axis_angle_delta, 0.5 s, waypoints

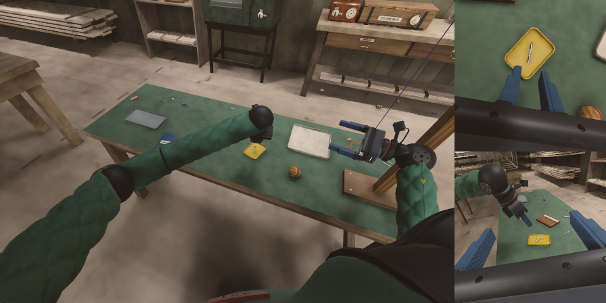R 482 -538 283, 79 61 -7, 61 -78 13, 110. L 688 -347 129, 39 -20 -90, -45 -89 0, 26. Camera 134 -31 740, 64 -21 -74, -31 -95 0

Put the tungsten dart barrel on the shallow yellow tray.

done
